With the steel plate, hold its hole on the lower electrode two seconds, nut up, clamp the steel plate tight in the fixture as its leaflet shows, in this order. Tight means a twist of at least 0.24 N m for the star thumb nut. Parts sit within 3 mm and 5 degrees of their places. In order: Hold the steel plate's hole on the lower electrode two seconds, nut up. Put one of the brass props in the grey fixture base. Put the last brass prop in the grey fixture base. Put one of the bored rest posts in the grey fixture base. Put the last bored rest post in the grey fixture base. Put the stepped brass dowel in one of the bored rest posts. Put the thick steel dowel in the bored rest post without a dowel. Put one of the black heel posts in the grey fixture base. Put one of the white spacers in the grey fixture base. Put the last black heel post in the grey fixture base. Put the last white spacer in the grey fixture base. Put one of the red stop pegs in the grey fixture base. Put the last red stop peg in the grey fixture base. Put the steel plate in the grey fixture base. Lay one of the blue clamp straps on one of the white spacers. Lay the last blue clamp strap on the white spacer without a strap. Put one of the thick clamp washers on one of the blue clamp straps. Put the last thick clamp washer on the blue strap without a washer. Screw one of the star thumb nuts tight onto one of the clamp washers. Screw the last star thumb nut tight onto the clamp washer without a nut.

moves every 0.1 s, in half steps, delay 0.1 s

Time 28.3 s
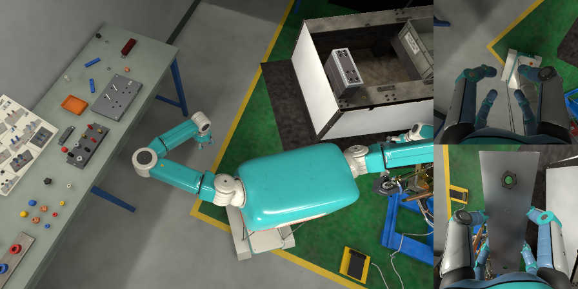C567 R725813382501600501571499570053t500465623i534500622m500532622r469500622e708705336 L478796381500600500529500596043t500530623i525500623m500473623r473500623e428731330

R388472566500446502500i494497499m503498500r502497500 Lt500495500m500504500r504500500
R390472567500448502500i494497499m503498500r502497500 Lt500497500i499500500m500502500r502500500
R392472567500448500500i494497499m503497500r502497500 Lt500496498i492500497m500508497r508500497
R392472567500446500500i494497499m503497499r502497500 Lt500498500i499500500m500501500r501500500
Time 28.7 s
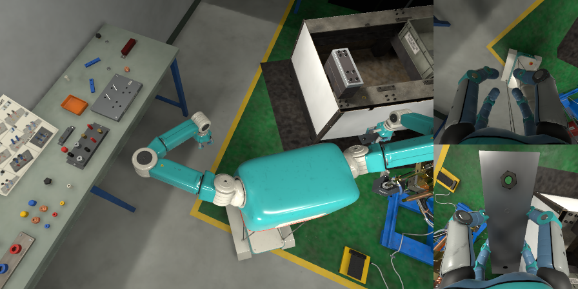C567 R698807399501600500533499594054t500465623i534500622m500532623r469500622e709707342 L478796381500600500530500596031t500523622i521500622m500479622r479500622e428731330

R390472567500448502500i494497499m503497499r502497500 Lt500496499i495500498m500505498r505500498
R390470567500448502500i494497499m503498499r502497499 Lt500492497i489500496m500511496r511500496
R392470567500448500500i494497499m503498500r502497499 Lt500501501i502500501m500498501r498500501
R392472567500448500500i494497499m503498500r502497499
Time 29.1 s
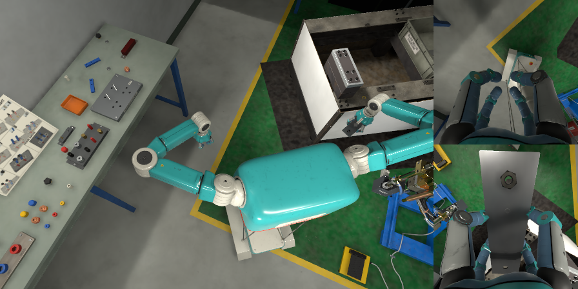C567 R673801414501600500493500600053t500465623i534500622m500532622r469500622e710717356 L478796381500600500530500596023t500519622i517500621m500483621r483500621e428731330

R390472567500446502500i494497499m503498500r501497500e480550596 Lm500493503r493500503
R390470567500446502500i494497499m503497499r501497500
R389470569500448500500i494497499m503497499r501497500
R390472567500448500500i494497499m503498500r501497500
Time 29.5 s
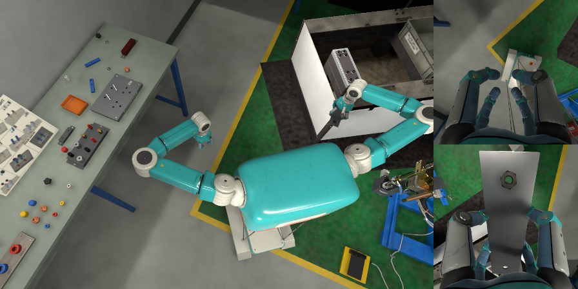C567 R649795429501600500454501589053t500465623i534500622m500531622r469500622e703728379 L478796381500600500530500596031t500523623i522500623m500478623r478500623e428731330

R392470567501448502500i494497499m503498500r501497500
R392470565501448502500i494497499m503498500r502497500
R402474559502454500500i494497499m503498500r502497500
R416476550500460500500i494497499m503498500r502497500
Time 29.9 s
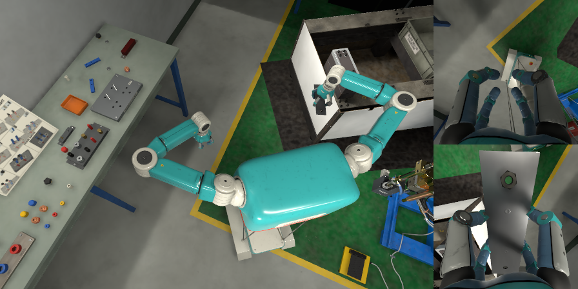C567 R627790444500600500425500566054t500465623i534500622m500532623r469500622e686735398 L478796381500600500530500596032t500523623i522500623m500478623r478500623e428731330

R433480540500468500500i494497499m503497499r502497499e437498543
R450484527502476500500i494497499m503497499r502497499
R472488516502486500500i494497499m503497499r501497499
Ri494497499m503498500r501497500
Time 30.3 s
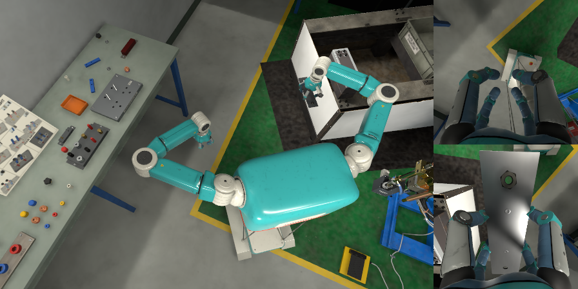C567 R617788449500600500415500553053t500465623i534500622m500531622r469500622e675735406 L478796381500600500530500596032t500523623i522500623m500478623r478500623e428731330

R500496498i494497499m503498500r501497500
Ri494497499m503498500r501497500
Ri494497499m503498500r502497500
Ri494497499m503498500r502497500 B502500503
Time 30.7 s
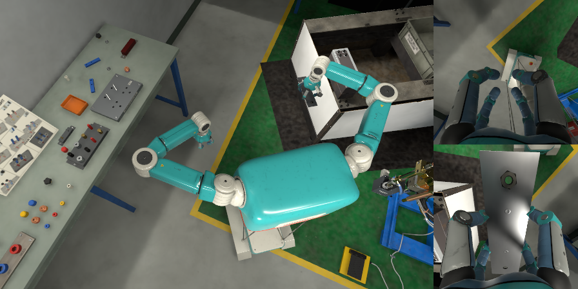C567 R617788449500600500416500554053t500465623i534500622m500532623r469500622e675735406 L478796381500600500530500596032t500523623i522500623m500478623r478500623e428731330

Ri494497499m503498499r502497500 B507500510
R500496500i494497499m503497499r501497500 B513500520
R498496501500498500500i494497499m503497499r501497500 B519501531
Ri494497499m503498500r502497500 B525502539
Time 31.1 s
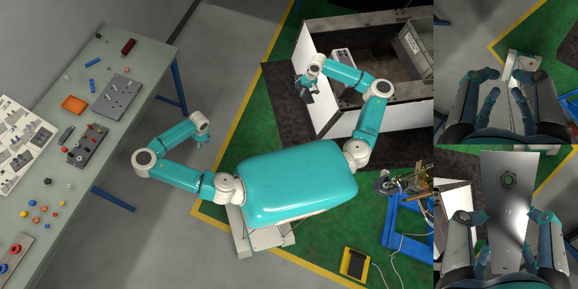C567 R609788457500600500413500549053t500465623i534500622m500532622r469500622e669735416 L474796381500600500525500597032t500523623i522500623m500478623r478500623e427731328

Ri494497499m503498500r502497500 L498498500 B530503543
R498498501i494497499m503498500r502497500 B536505547
Ri494497499m503498500r502497500 B541506550
Ri494497499m503498500r502497500 B545508551
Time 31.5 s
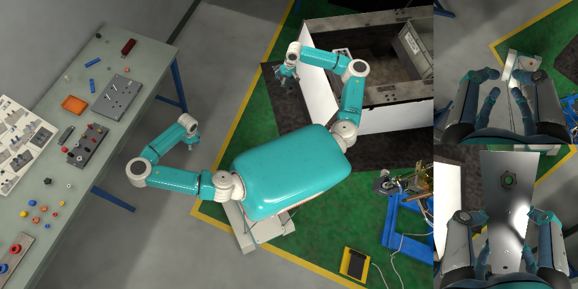C567 R580788476500600500405500532053t500465623i534500622m500532622r469500623e646735447 L460796378500600500507500600032t500523623i522500623m500478623r478500623e422731317

Ri494497499m503498499r502497499 B548509552
Ri494497499m503497499r502497499 B551511553
Ri494497499m503497499r502497499 L500498498 B553512555
R498496500i494497499m503498500r501497500 B554514556
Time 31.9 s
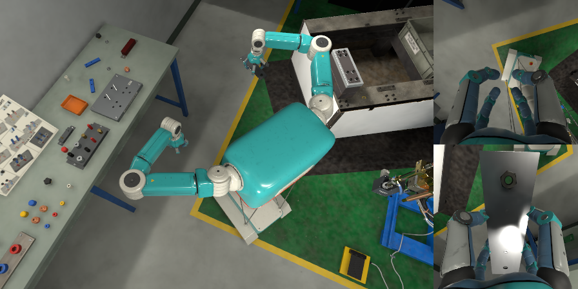C567 R531788498500600500400500508053t500465623i534500622m500532622r469500622e608735482 L439796373500600500482500598032t500523623i522500623m500478623r478500623e419731306

Ri494497499m503498500r501497500 B556516559
Ri494497499m503498500r501497500 B557518559
Ri494497499m503498500r502497500 B556520558
Ri494497499m503498500r502497500 B555522556
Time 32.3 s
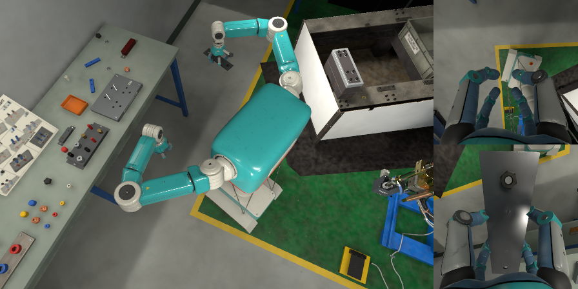C567 R485788507500600500401500486053t500465623i534500622m500532622r469500622e558735511 L423796365500600500461500592032t500523623i522500623m500478623r478500623e417731294

Ri494497499m503498500r502497500 L500496498 B552524553
Ri494497499m503497500r502497500 B549526550
Ri494497499m503497499r502497499 B547528546
Ri494497499m503497499r502497499 B543530541
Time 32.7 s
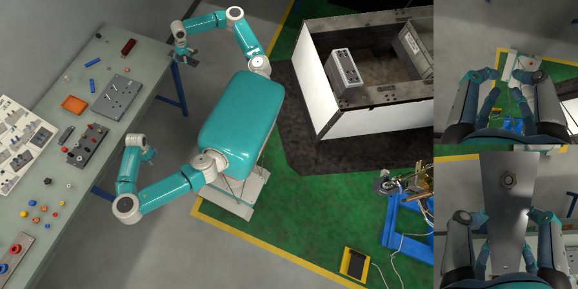C567 R432788506500600500407500462053t500465623i534500622m500532622r469500622e507735526 L406796353500600500440500580032t500523623i522500623m500478623r478500623e418731284

R500496498i494497499m503498499r502497499 B538532535
Ri494497499m503498500r501497500 B534533528
Ri494497499m503498500r501497500 B530535520
Ri494497499m503498500r501497500 B525536513
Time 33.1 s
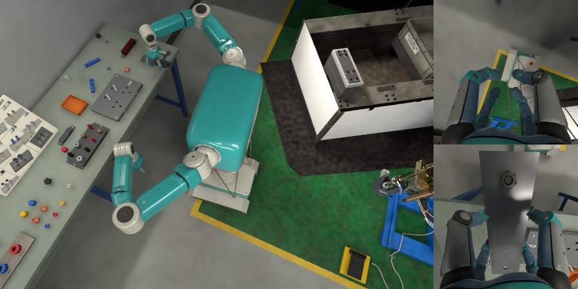C567 R404788500500600500413500450053t500465623i534500622m500532622r469500622e470735530 L399796345500600500430500571032t500523623i522500623m500478623r478500623e420731277

Ri494497499m503498500r501497500 B520537506
R506494499i494497499m503498500r501497500 L504496499 B516538498
Ri494497499m503498500r502497500 B511539489
Ri494497499m503497500r502497500 B508540480
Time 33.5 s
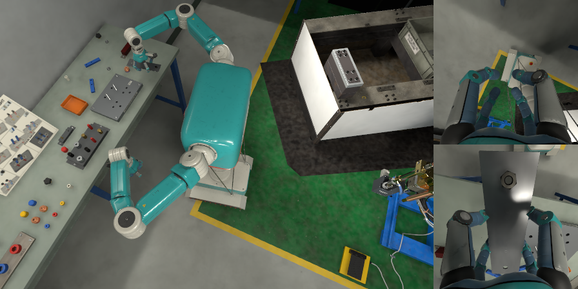C567 R393788497500600500416500446054t500465623i534500622m500532623r469500622e458735531 L395796342500600500427500568032t500523623i522500623m500478623r478500623e420731275

R505496503i494497499m503497499r502497499 L503496503 B514539478
R502496499i494497499m503497499r502497499 B527538469
R494500501i494497499m503498499r501497499 L492502500500500498500 B540536445
R494502507500502498500i494497499m503498500r501497500 L492500506 B550535425
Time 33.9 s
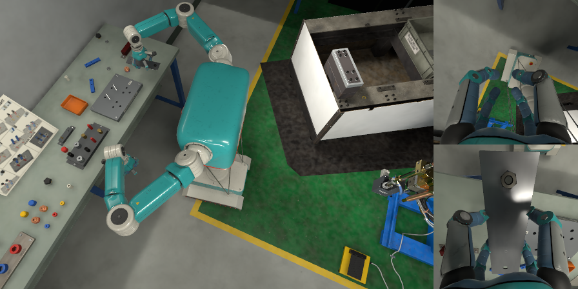C567 R389788503500600500414500450053t500465623i534500622m500532622r469500622e454735534 L384796348500600500429500571032t500523623i522500623m500478623r478500623e406731281

Ri494497499m503498500r501497500 B557532412
R504494501i494497499m503498500r501497500 L502496500 B562528408
Ri494497499m503498500r502497500 B564525407
R499500504498500500500i494497499m503498500r502497500 B563522406
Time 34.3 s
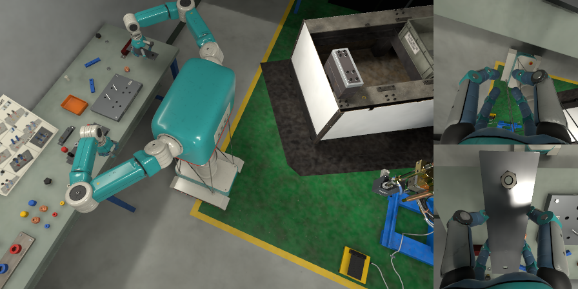C567 R388788530500600500405500470054t500465623i534500622m500532623r469500622e457734545 L350796380500600500446500584032t500523623i522500623m500478623r478500623e363731305

Ri494497499m503497499r502497500 L502496500 B557520411
Ri494497499m503497499r501497500 B548517423
Ri494497499m503497499r501497500 B537515436
R502494499i494497499m503498500r502497500 B524513450
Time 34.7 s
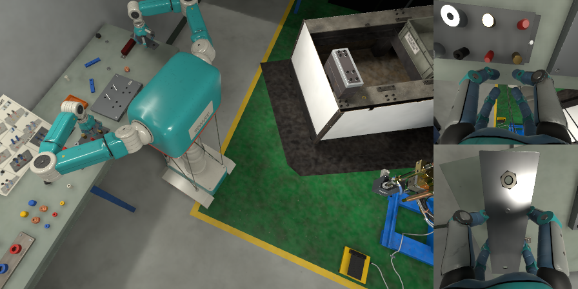C567 R389788546500600500402500482053t500465623i534500622m500531622r469500622e461735553 L332796402500600500457500590032t500523623i522500623m500478623r478500623e330731331

Ri494497499m503498500r502497500
R505492495i494497499m503498500r502497500 L508494494
Ri494497499m503498500r502497500
R497496497i494497499m503498500r502497500
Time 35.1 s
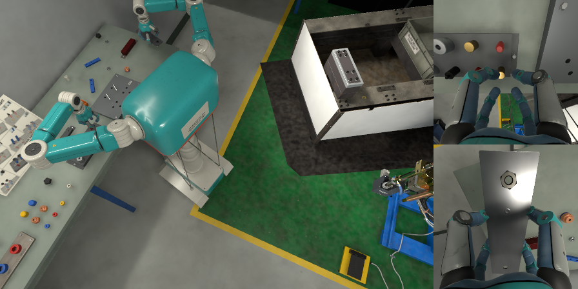C567 R395787550500600500401500488053t500465623i534500622m500532622r469500623e467735553 L330795409500600500463500593032t500523623i522500623m500478623r478500623e322731338

Ri494497499m503498499r502497499
Ri494497499m503497499r502497499 L502498499
Ri494497499m503497499r502497499
Ri494497499m503498500r501497500
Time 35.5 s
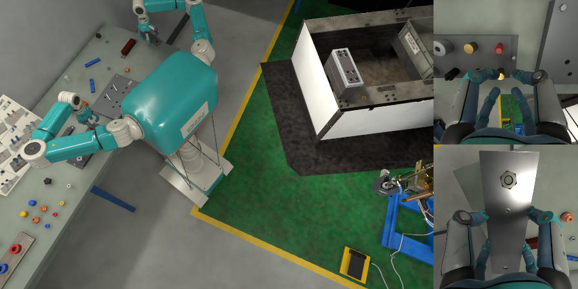C567 R395787550500600500401500489053t500465623i534500622m500532622r469500622e467735553 L329796409500600500463500593032t500523623i522500623m500478623r478500623e322731339

R498498500i494497499m503498500r501497500
Ri494497499m503498500r501497500
Ri494497499m503498500r501497500 L503502497t500498500i499500500m500501500r501500500 B500500500
Ri494497499m503498500r501497500 L512518484t500495498i494500498m500507498r507500498
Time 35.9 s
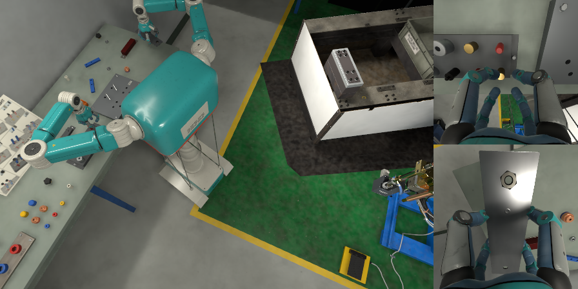C567 R394788550500600500401500489054t500465623i534500622m500532622r469500622e466735553 L329797409500600500463500593030t500522623i522500623m500478623r478500623e322731339

Ri494497499m503498500r502497500 L518532475t500499500i499500500m500501500r501500500
Ri494497499m503497500r502497500 L518526477
Ri494497499m503497499r502497499 L512520484t500501501
Ri494497499m503497499r502497499 L506528493
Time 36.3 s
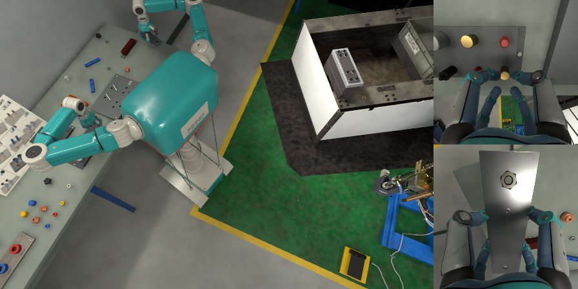C567 R395788550500600500401500489053t500465623i534500622m500532622r469500622e467735553 L332804405500600500463500593028t500521623i521500623m500479623r479500623e323734336

Ri494497499m503498499r501497499 L502534499
Ri494497499m503498500r501497500 L502530499
R502494499i494497499m503498500r501497500 L502522499
Ri494497499m503498500r501497500 L500514498
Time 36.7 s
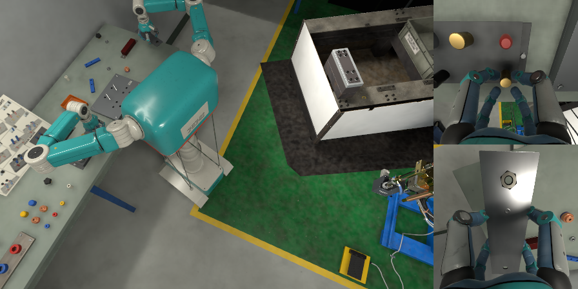C567 R395788550500600500401500489053t500465623i534500622m500532622r469500622e467735553 L332810405500600500463500593028t500521623i521500623m500479623r479500623e322737336

Ri494497499m503498500r502497500 L500508500t500494499i496500500m500505500r505500500
Ri494497499m503498500r502497500 L500502500
Ri494497499m503498499r502497500 Lt500495500i495500500m500505500r505500500
Ri494497499m503497499r501497500 L502498499t500496500i495500500m500505500r505500500
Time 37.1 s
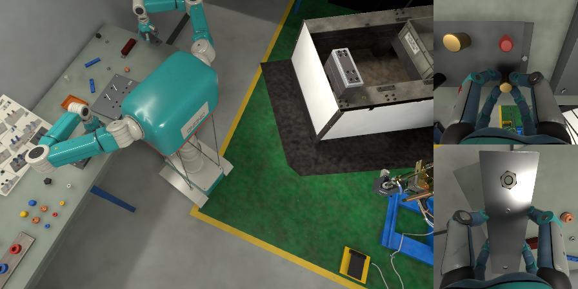C567 R395788550500600500401500489053t500465623i534500622m500532622r469500622e467735553 L332812405500600500463500593018t500515623i517500623m500483623r483500623e322738337

Ri494497499m503497499r501497500 Lt500499500i497500500m500503500r501500500
Ri494497499m503498500r501497500 Lt500497498i495500497m500506497r506500497
Ri494497499m503498500r502497500 Lt500494496i491500495m500511494r511500494
Ri494497499m503498500r502497500 L500492498t500492495i489500493m500514492r514500492
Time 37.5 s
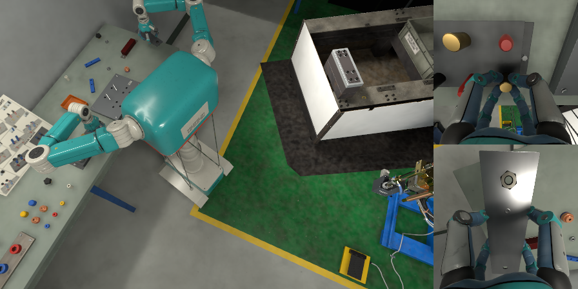C567 R395788550500600500401500489053t500465623i534500622m500532622r469500622e467735553 L332812405500600500463500593015t500514622i514500622m500485623r485500623e322738337

Ri494497499m503498500r502497500 L502474500i490500495m500513493r513500493
Ri494497499m503498500r502497500 L503454505t500493497
Ri494497499m503498499r502497499 L508434518
Ri494497499m503497499r502497499 L513424540i490500495m500513493r513500493
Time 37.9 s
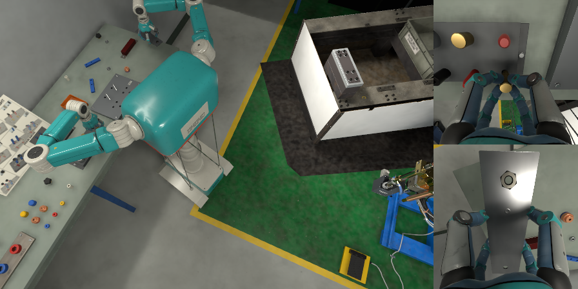C567 R395788550500600500401500489054t500465623i534500622m500532622r469500623e467735553 L333803407500600500463500593015t500513622i513500622m500485623r485500622e322735337

Ri494497499m503497499r502497499 L524434571t500491495i488500494m500515492r515500492e477484573
Ri494497499m503498500r501497500 L533454596t500490494i486500492m500517490r517500490
R502496500i494497499m503498500r501497500 L538470610t500489494m500518490r518500490
Ri494497499m503498500r501497500 L539482614i486500492
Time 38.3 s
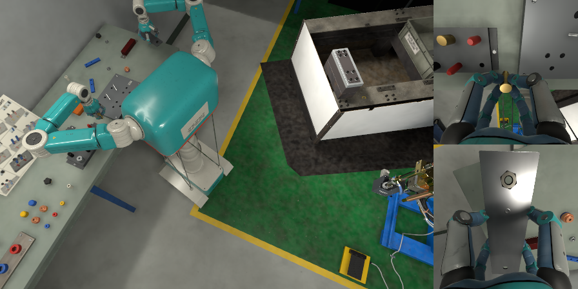C567 R395788550500600500401500489053t500465623i534500622m500532622r469500622e467735553 L339793427500600500463500593014t500513622i513500621m500485622r485500622e317734359

Ri494497499m503498500r501497500 L540490612
Ri494497499m503498500r501497500 L540494612
Ri494497499m503498500r502497500 L539498614
Ri494497499m503497500r502497500 L538504610
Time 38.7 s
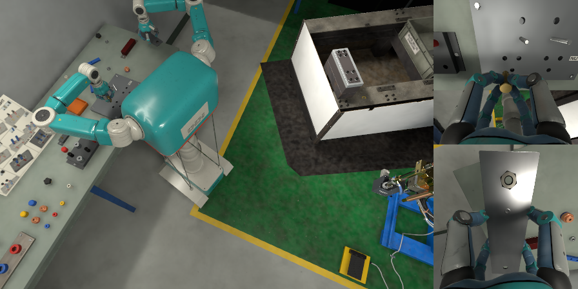C567 R395788550500600500401500489054t500465623i534500622m500532622r469500622e467735553 L349793455500600500463500593014t500513622i513500621m500485622r485500622e319737386

Ri494497499m503497500r502497500 L536520599
Ri494497499m503497499r502497499 L530538581
Ri494497499m503498499r502497499 L517548549
Ri494497499m503498499r502497499 L507546522
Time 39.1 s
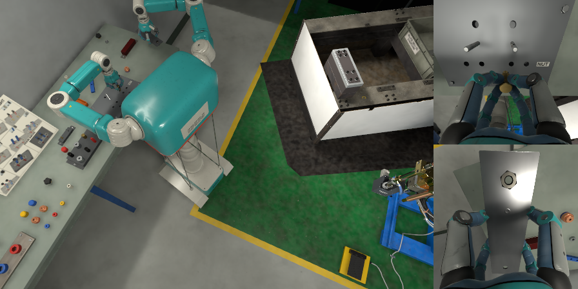C567 R395788550500600500401500489053t500465623i534500622m500532622r469500622e467735553 L354800470500600499463500593014t500513622i513500621m500485622r485500622e326742404

Ri494497499m503498500r501497500 L503526505
Ri494497499m503498500r501497500
Ri494497499m503498500r501497500
Ri494497499m503497500r501497500 L500496498
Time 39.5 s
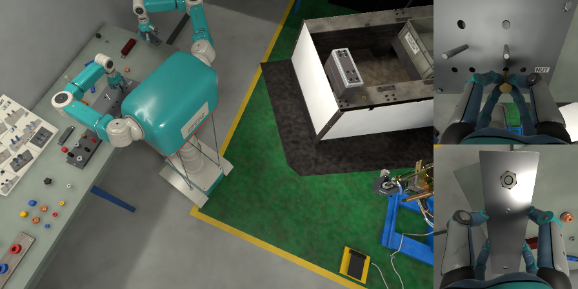C567 R395788550500600500401500489053t500465623i534500622m500532622r469500622e467735553 L354804471500600500463500593014t500513622i513500621m500485622r485500622e327744405

Ri494497499m503497500r501497500 L500498498i487500493m499519489
Ri494497499m503498500r501497500 L502502500
Ri494497499m503498499r502497500 L502506500
Ri494497499m503498499r502497500 L502508500
Ri494497499m503498499r502497499 L502508499
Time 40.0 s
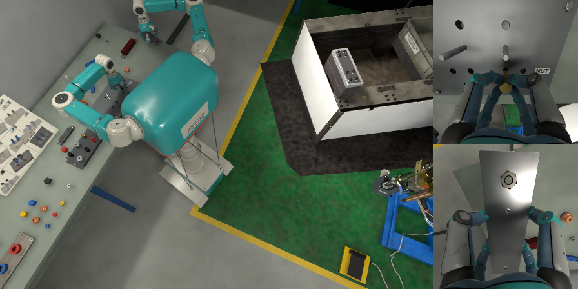C567 R395788550500600500401500489053t500465623i534500622m500532622r469500622e467735553 L354806471500600500463500593014t500513622i513500621m500485622r485500622e327745405

Ri494497499m503498500r502497500 L502508499
Ri494497499m503498500r501497500 L500506498
Ri494497499m503498500r501497500 L500506498
Ri494497499m503497500r502497500 L500508498
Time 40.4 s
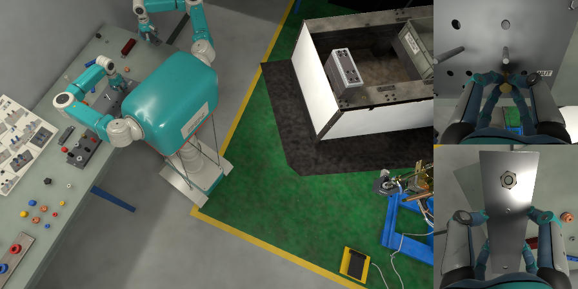C567 R395788550500600500401500489053t500465623i534500622m500532622r469500622e467735553 L354809471500600500463500593014t500513622i513500621m500485622r485500622e327747405

Ri494497499m503497499r502497499 L502508500
Ri494497499m503497499r502497499 L502506500
Ri494497499m503498499r502497499 L502506499
Ri494497499m503498500r501497500 L500506498
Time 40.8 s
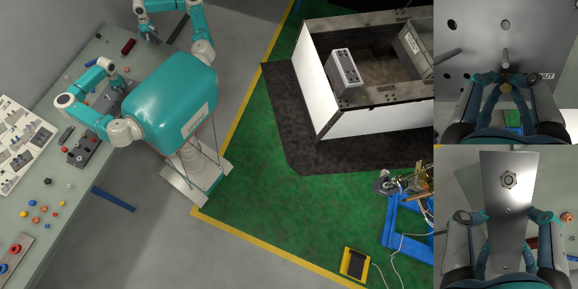C567 R395788550500600500401500489053t500465623i534500622m500532622r469500622e467735553 L354811471500600500463500593014t500513622i513500621m500485622r485500622e327748405

Ri494497499m503498500r501497500 L500506498
Ri494497499m503498500r501497500
Ri494497499m503498500r501497500 L502496499
Ri494497499m503498500r501497500 Li487500494m499519489r518500490
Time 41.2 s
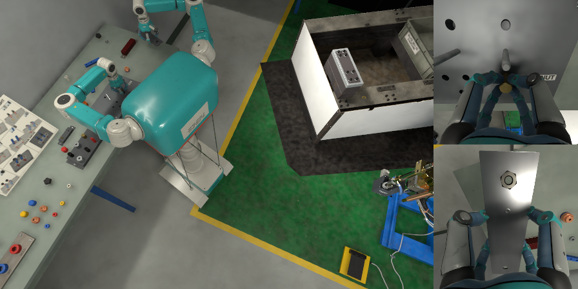C567 R395788550500600500401500489053t500465623i534500622m500532622r469500622e467735553 L354811471500600500463500593014t500513622i513500621m500485622r485500622e327748405

Ri494497499m503498500r501497500 Lm499519489
Ri494497499m503497500r502497500 Lm499519489
Ri494497499m503497500r502497500 Lm499519489
Ri494497499m503497499r502497500 Lm499519489
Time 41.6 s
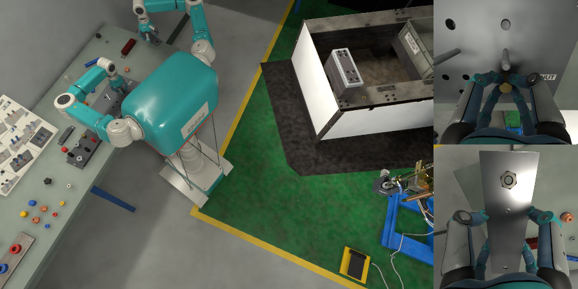C567 R395788550500600500401500489053t500465623i534500622m500532623r469500622e467735553 L354811471500600500463500593014t500513622i513500622m500485622r485500622e327748405

Ri494497499m503498499r502497500 Lt500492495i490500494m499515491r515500492
Ri494497499m503498499r502497499 Lt500497498i496500498m500506497r506500497
Ri494497499m503498500r502497500 Lt500501500i501500500m500499500r499500500
Ri494497499m503498500r502497500 Lt500502500i502500500m500498500r498500500
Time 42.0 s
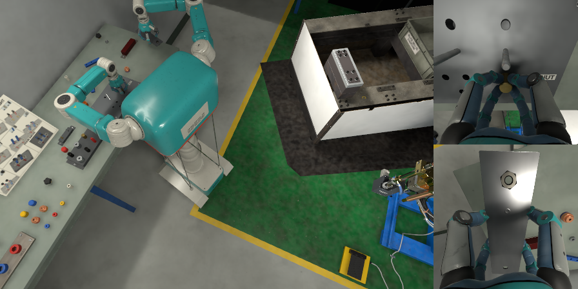C567 R395788550500600500401500489053t500465623i534500622m500532622r469500622e467735553 L354811471500600500463500593017t500514622i514500622m500484623r484500623e327748405

Ri494497499m503498500r501497500 Lt500503500i503500500m500497500r497500500
Ri494497499m503497499r502497499 Lt500504500i504500500m500496500r496500500
Ri494497499m503497499r502497499 Lt500505500i506500500m500495500r495500500
Ri494497499m503498500r502497500 L500498498t500505501i506500501
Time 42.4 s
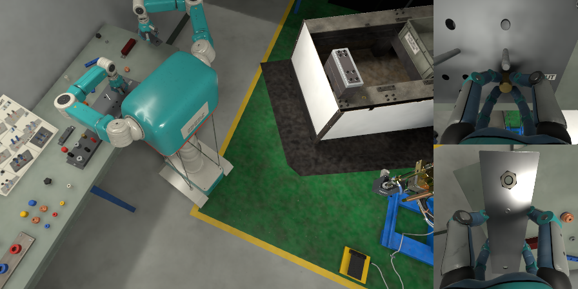C567 R395788550500600500401500489053t500465623i534500622m500531622r469500622e467735553 L354811471500600500463500593026t500519622i519500622m500479623r479500622e327748405

Ri494497499m503498500r501497500 Lt500504501
Ri494497499m503498500r501497500 Lr499500501
Ri494497499m503498500r502497500
Ri494497499m503498500r502497500
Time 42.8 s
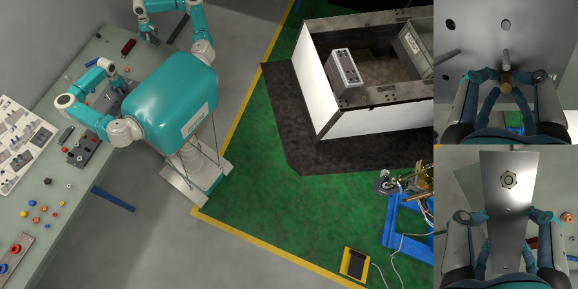C567 R395788550500600500401500489054t500465623i534500622m500532623r469500622e467735553 L354811471500600500463500593031t500522623i522500623m500478623r478500623e327748405

Ri494497499m503497499r502497499 L502496499
Ri494497499m503497499r502497499 L502494499
Ri494497499m503497499r501497499 L502490499
Ri494497499m503498500r501497500 L500478498
